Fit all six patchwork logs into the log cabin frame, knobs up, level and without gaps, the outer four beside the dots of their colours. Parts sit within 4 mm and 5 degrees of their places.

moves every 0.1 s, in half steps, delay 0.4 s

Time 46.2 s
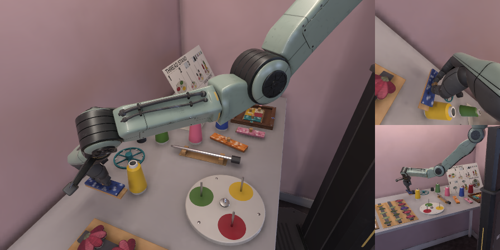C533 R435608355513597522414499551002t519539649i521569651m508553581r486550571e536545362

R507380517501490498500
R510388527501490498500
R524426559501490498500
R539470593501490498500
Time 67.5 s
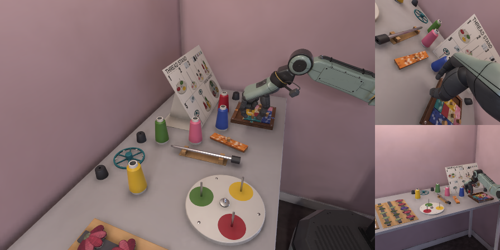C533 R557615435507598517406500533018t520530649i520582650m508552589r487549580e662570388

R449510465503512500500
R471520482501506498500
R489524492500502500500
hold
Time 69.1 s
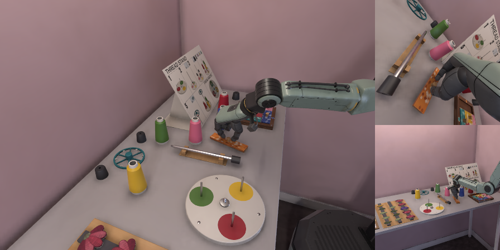C533 R535627420514597522415500552009t520536648i521577650m508552589r487549580e641564386

Rt500503500i501496500
Rt500503500i500496500
Rt500498500i500495500
Rt500502499i500497499
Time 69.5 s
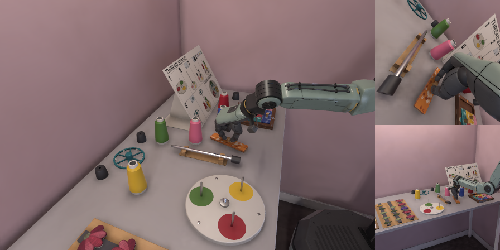C533 R535628420513597522415500552004t519539648i521573650m508552589r487549580e641564386

Rt501506498i501494498m500500497r500500497
R500496500i501496498m500500496r500500496
R500468500t501507499i501495499
R504440498500498500500m500500496r500500497
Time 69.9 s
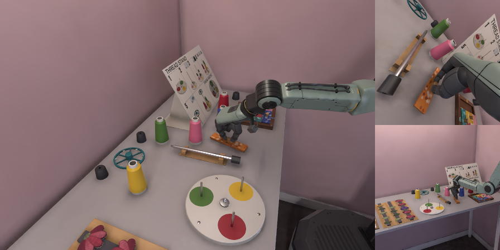C533 R535628420513597522415500552003t519538648i521570651m508552589r487549580e641564386

R526438494500486500500m500500496r500500497
R553448492500474500500m500500496r500500497
R574464490500462500500i501494498m500500496r500501497
R590480489500452497500m500500497r500501497
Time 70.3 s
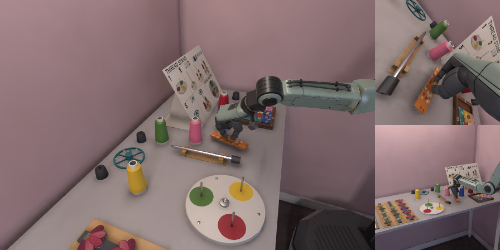C533 R536621420513597522415500552002t520541648i522570650m508552585r487549576e642565386

R590494496500448497500
R571500515500450500500m500501498r500501498
R555500530500452500500
R535502543498454499500
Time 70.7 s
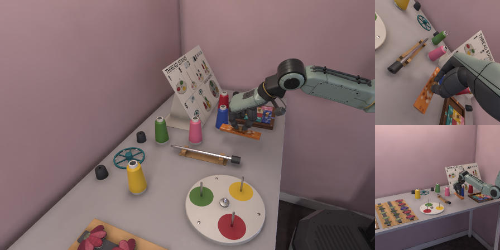C533 R547613418508597525405499532002t520540649i522570650m508552580r487549572e654569385

R517502555498458499500
R507502562500458497500
R503500567501454498500
R501500570500452500500
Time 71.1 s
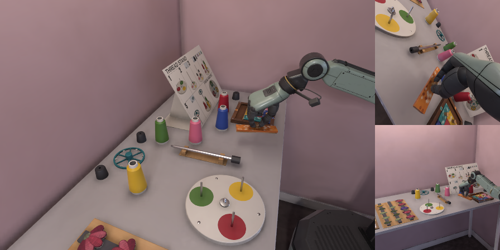C533 R562613423497597526400500490002t520540649i522570650m508553578r486550570e672572384

R500500574500448500500
R500500582500444500500
R498500585501444498500
R497500582501450498500
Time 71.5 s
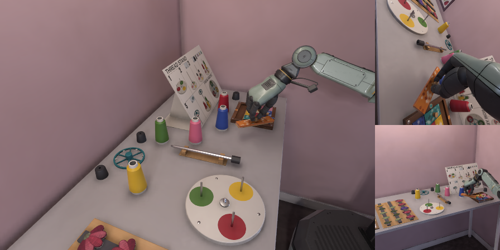C533 R563613437489597523410500457002t520540649i522570650m508554578r486550570e664570392

R499500576498454499500
R499500569500458500500
R500500562501466498500
R499502559501470498500
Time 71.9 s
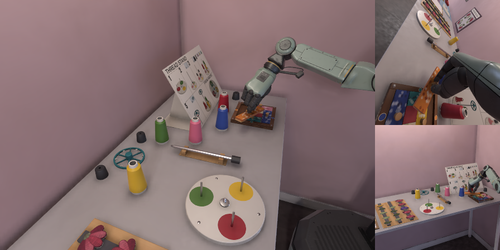C533 R563613455480596517435500424002t520540649i522570650m508554578r486550570e651563411

R499504556501474498500
R499510546500480500500
R499514536500484500500
R502518528501488498500
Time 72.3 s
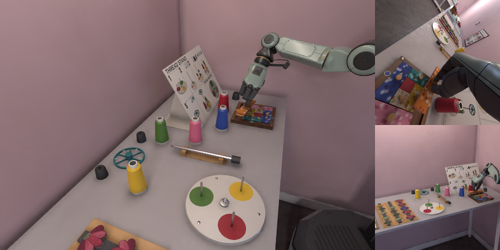C533 R563614469476597511458500409002t520540649i522570650m508554578r486550570e640552428

R501526516
R500528503
R500516497
Ri500496498
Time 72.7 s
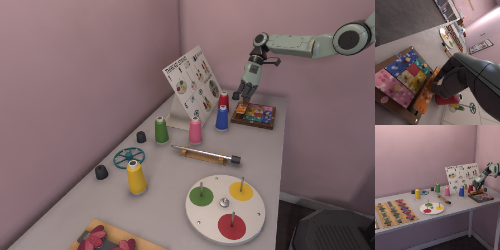C533 R563617477475597507471499404002t520540649i522570650m508554578r486550570e633539440

R500500500t501504499i500498499m500500501
Rm500499502r500500501
Rt500503499m500499503r500500502
R500500500502498501500
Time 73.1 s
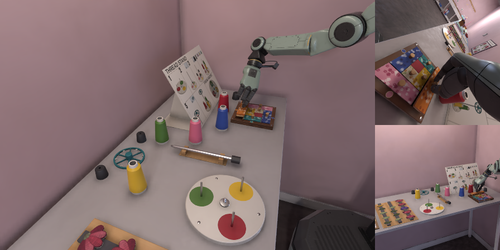C533 R563621478476597507471500404002t520540649i522570650m508554578r486550570e632537441

R500504497506496502500m500500502r500499502
R501508496509496501500
R501510496508498499500
R500508497
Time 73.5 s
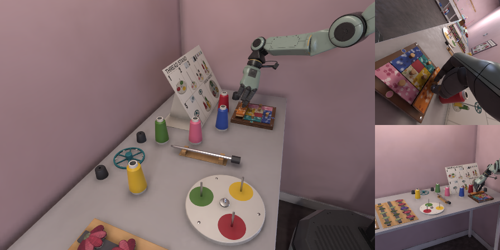C533 R563621478475597508472500404002t520540649i521571650m508552581r486550571e632537441

R498506496
R498504496
R498502499496500502500
R500502500492500504500
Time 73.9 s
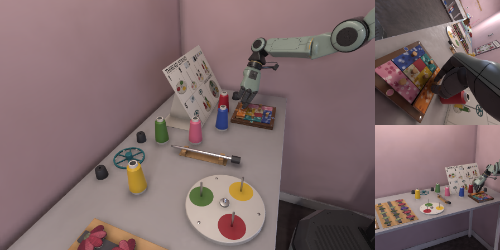C533 R562623477475596512474505404002t520540648i521571650m508553582r487549573e633540438

R499502502493500503500
R498502503
R498506503
R499508502
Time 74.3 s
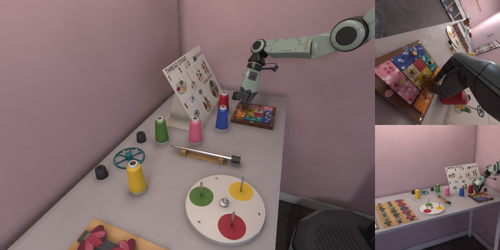C533 R562624477474596509473502404002t520540649i522570650m508553582r487549573e632538440

R500508500
R501508498
R503508500
Rt501505499i500497499
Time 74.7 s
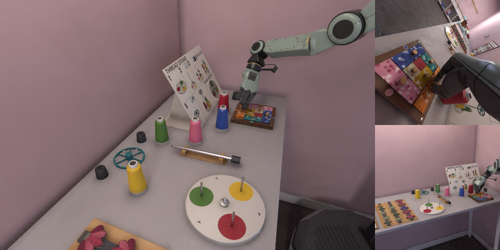C533 R562625478473596508473501404002t519540648i522570650m508553582r487549573e630534443

Ri501496499
Rt502506499i501495499m500500499r500501499
R501508498m500500498r500501498
R497508498502500497500m500501497
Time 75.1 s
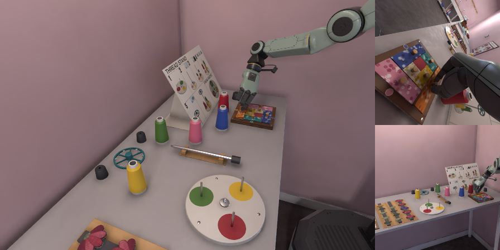C533 R562625478473596508473501404002t519540648i521570650m508553582r487549573e630533443

R492508497r500501498
R494508498502502497500t501506498
hold
hold
R498508499500500500500
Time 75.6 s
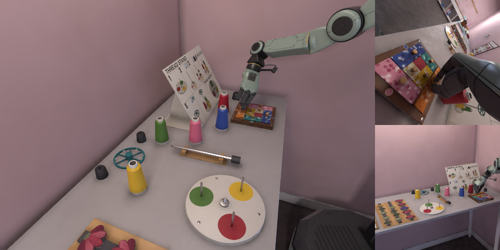C533 R561625478474596509473501404002t520540649i522570650m509553580r486550571e629533444

hold
hold
R498498499
R500488500
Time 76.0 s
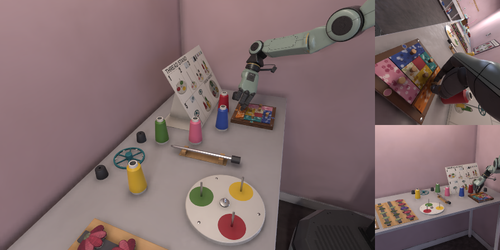C533 R561625478475596509473502404002t520540648i522569650m509554579r486551570e629532444

R500480500
R500478500t500505499i500498499
R501486498t500504499m500499501r500499501
Rm500499502r500499502
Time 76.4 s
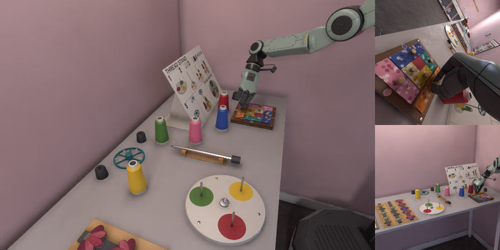C533 R561624478475596509473502404002t520540648i522570650m509554579r486551570e630535442

hold
Rm500500502r500499502
R502498501
R506502499503498510500
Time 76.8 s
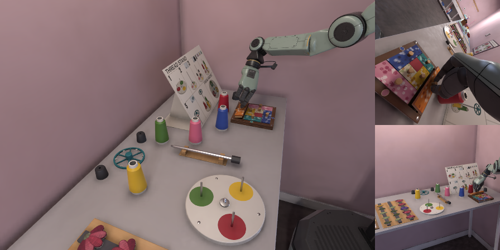C533 R561621477475596509473502404002t520541648i521571650m509553579r486551570e631537441

R511508498508496520500
R514510498510496524500
R511508498511496523500
R505510496508498513500
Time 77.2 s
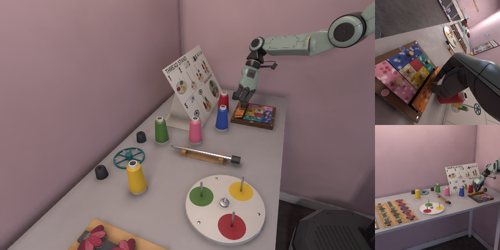C533 R561621478474596510473502404002t520541648i521571650m509553581r487549572e633539440

R502512497
R497506498
R496504495t500504499i500495499
R497502498497500500500t500505499m500500499r500501499
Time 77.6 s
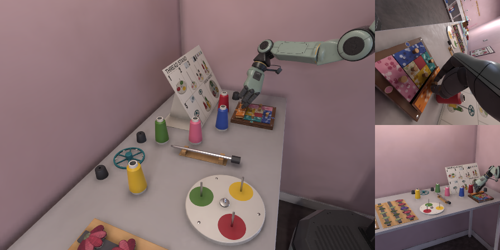C533 R563623478459590515475505403002t520541648i521571650m509553581r487549573e641549433

R503502500493500503500i501495499
R506500502495500504500t501507498m500500498r500501498
R507500500m500500498
R506500499t501507498i501495498r500500498
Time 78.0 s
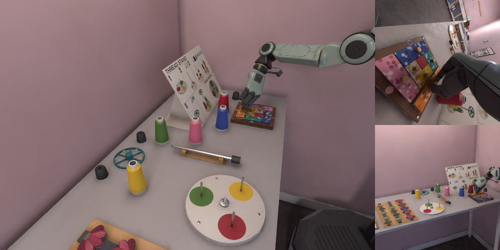C533 R562624477458590516475506403002t520540648i521570650m509553581r487549573e641549433

R503500500498500499500i501494498m500501498
R497500500
R494500501
R492502501
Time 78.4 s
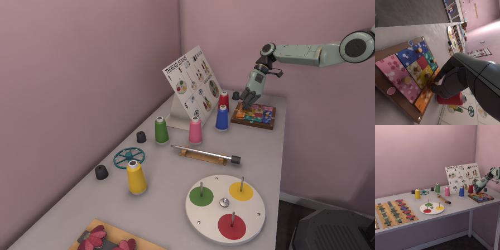C533 R563624477457589513475502403002t519541648i522570650m509553579r486551571e641548434

R492502501
R496504499
R500508500
R500510500
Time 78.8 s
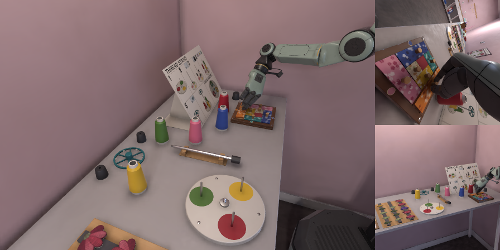C533 R563624477457589513475502403002t519541648i522570650m509554578r487550570e640547435

R499510502
R497506500
hold
hold
